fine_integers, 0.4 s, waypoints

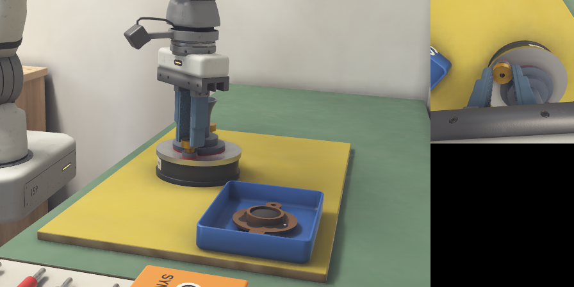R 510 -243 85, 0 0 -100, -73 68 0, 24. Camera 694 -1129 325, -16 95 -27, 98 18 4
51001,-24293,8470,12563,-28792,77,2427

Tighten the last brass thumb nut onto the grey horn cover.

50934,-24309,8677,21015,-23377,86,3927
